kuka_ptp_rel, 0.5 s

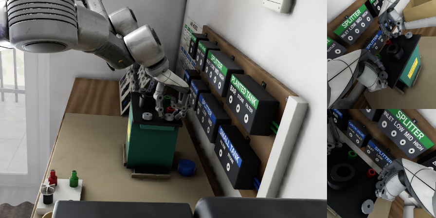R joints 108 53 -104 109 69 -53 79, 703 -91 226, -1 -2 -100, 98 18 -1, 29, tips 15 28 134, 26 73 135, 7 74 135, -11 43 71. L joints 104 63 -98 120 70 -47 61, 639 99 226, -1 0 -100, -86 50 1, 29, tips 15 -28 134, 25 -74 135, 6 -73 135, -11 -43 70. Torso joints 656. Base. Camera 516 -941 623, 18 90 -40, 98 -13 14

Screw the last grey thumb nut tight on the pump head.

R: PTP_REL {A1 -10.76, A2 1.54, A3 18.08, A4 -12.55, A5 37.44, A6 4.45, A7 -79.43}
R: GRIP(29.7)
L: PTP_REL {A1 5.08, A2 -10.86, A3 -1.48, A4 -1.05, A5 2.03, A6 -30.42, A7 49.30}
L: SET_ring({ring_x 0.0, ring_y 0.0, ring_z 1.2})
